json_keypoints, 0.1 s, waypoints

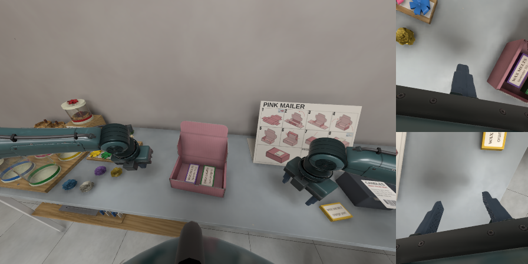R 336 -352 93, 10 -19 -98, -92 -39 -1, 74. L 449 195 114, 34 0 -94, 0 -100 0, 0. Base. Camera 116 -4 527, 79 -3 -61, -4 -100 0
{"right": {"points": [324.1, -328.8, 210.5, 378.8, -333.5, 93.9, 292.2, -370.2, 92.6]}, "left": {"points": [407.9, 194.5, 226.8, 449.0, 184.8, 114.0, 448.9, 204.8, 114.1]}, "base": [0.0, 0.0, 0.000]}

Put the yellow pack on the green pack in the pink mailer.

{"right": {"points": [295.8, -410.9, 206.7, 345.8, -424.5, 88.7, 253.5, -442.4, 89.1]}, "left": {"points": [408.0, 194.5, 226.6, 448.7, 185.0, 113.7, 448.8, 205.0, 113.8]}, "base": [-0.1, -0.1, 0.000]}
